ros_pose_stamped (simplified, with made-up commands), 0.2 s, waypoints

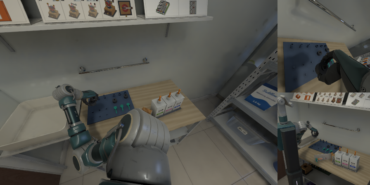R 444 -475 209, -1 0 -100, -37 -93 0, 37, tips 15 20 124, 24 72 126, 6 72 125, -10 42 56, -22 42 51. Base. Head -84 45. Camera 62 -85 738, 7 -70 -71, -99 -10 0
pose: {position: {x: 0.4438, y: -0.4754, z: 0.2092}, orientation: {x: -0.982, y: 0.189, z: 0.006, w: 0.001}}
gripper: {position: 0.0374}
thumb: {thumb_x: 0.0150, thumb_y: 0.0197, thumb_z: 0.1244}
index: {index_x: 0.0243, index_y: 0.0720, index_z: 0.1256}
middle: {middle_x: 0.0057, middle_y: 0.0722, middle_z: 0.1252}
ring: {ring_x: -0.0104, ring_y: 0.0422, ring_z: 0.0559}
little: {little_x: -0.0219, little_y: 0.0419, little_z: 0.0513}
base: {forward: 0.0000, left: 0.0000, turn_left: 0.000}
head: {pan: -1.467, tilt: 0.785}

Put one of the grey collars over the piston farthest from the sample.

pose: {position: {x: 0.4438, y: -0.4756, z: 0.2311}, orientation: {x: -0.982, y: 0.189, z: 0.006, w: 0.001}}
gripper: {position: 0.0226}
thumb: {thumb_x: 0.0163, thumb_y: 0.0381, thumb_z: 0.1209}
index: {index_x: 0.0231, index_y: 0.0623, index_z: 0.1235}
middle: {middle_x: 0.0055, middle_y: 0.0634, middle_z: 0.1227}
ring: {ring_x: -0.0102, ring_y: 0.0421, ring_z: 0.0559}
little: {little_x: -0.0212, little_y: 0.0410, little_z: 0.0521}
